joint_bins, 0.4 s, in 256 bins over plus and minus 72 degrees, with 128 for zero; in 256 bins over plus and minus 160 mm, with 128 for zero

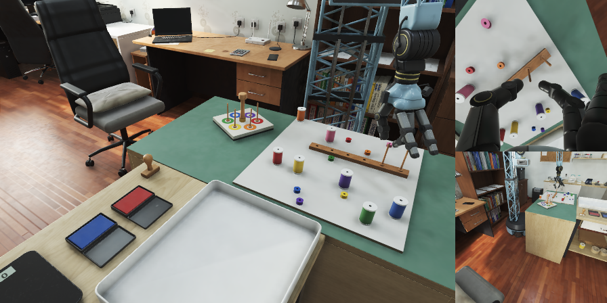R joints -6 58 5 109 -15 9 -6, 666 110 909, 8 4 -100, 88 47 9, 30, tips 0 -28 176, 30 125 157, 0 25 178, -30 125 157. Torso joints 758. Base. Camera 1555 -166 1390, -80 -23 -56, -26 96 -2

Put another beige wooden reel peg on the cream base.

127 133 127 125 128 125 128 27 128 132 128 128 128 128 128 125 128 128 128 128 128 128 128 128
